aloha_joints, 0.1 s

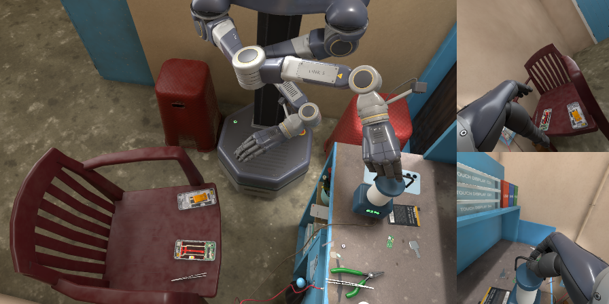R joints -40 102 -81 31 38 -62 88, 564 357 1048, 33 50 -80, 94 -6 35, 0, tips 17 43 124, 18 51 125, 6 45 62, -10 43 56, -22 42 51. L joints -88 57 113 120 17 -94 -92, 399 -17 762, 28 -41 -86, -50 70 -50, 96, tips 15 12 123, 21 -106 124, 4 -106 125, -13 -107 122, -28 -104 102. Torso joints 413. Camera 978 71 1768, -49 -14 -86, -21 98 -4
[-1.532, 0.996, 1.979, 2.095, 0.291, -1.636, -1.610, 1.00, 0.015, 0.012, 0.123, 0.021, -0.106, 0.124, 0.004, -0.106, 0.125, -0.013, -0.107, 0.122, -0.028, -0.104, 0.102, -0.698, 1.773, -1.406, 0.547, 0.664, -1.076, 1.535, 0.00, 0.017, 0.043, 0.124, 0.018, 0.051, 0.125, 0.006, 0.045, 0.062, -0.010, 0.043, 0.056, -0.022, 0.042, 0.051, 0.413]

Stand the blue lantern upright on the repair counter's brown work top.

[-1.533, 0.996, 1.980, 2.096, 0.291, -1.635, -1.611, 1.00, 0.015, 0.012, 0.123, 0.021, -0.106, 0.124, 0.004, -0.106, 0.125, -0.013, -0.107, 0.122, -0.028, -0.104, 0.102, -0.694, 1.773, -1.405, 0.554, 0.663, -1.079, 1.538, 0.00, 0.020, 0.056, 0.119, 0.019, 0.040, 0.120, 0.006, 0.045, 0.062, -0.010, 0.043, 0.056, -0.022, 0.042, 0.051, 0.414]
